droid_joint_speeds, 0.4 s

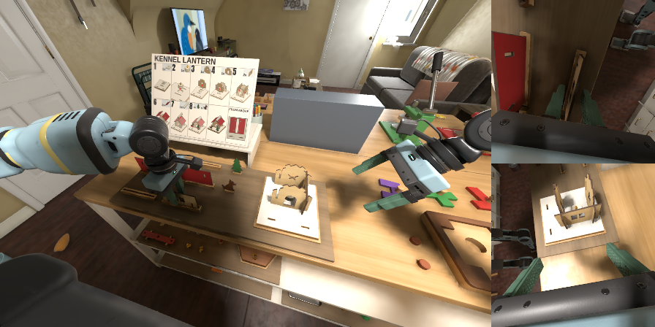R joints 120 53 -83 97 116 -73 -49, 538 -192 957, 0 57 -82, 100 0 0, 110. L joints 125 62 -98 119 90 -86 -34, 448 295 867, 0 0 -100, -100 0 0, 28. Torso joints 359. Base. Head 15 42. Camera 212 22 1267, 72 19 -67, 26 -97 0

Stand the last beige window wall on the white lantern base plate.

[0.00, 0.00, 0.00, 0.00, 0.00, 0.00, 0.00, 0.00, 0.00, 0.00, 0.00, 0.00, 0.00, 0.00, 0.00, 1.00, 0.000, 0.000, 0.000, 0.000, 0.00, 0.00]
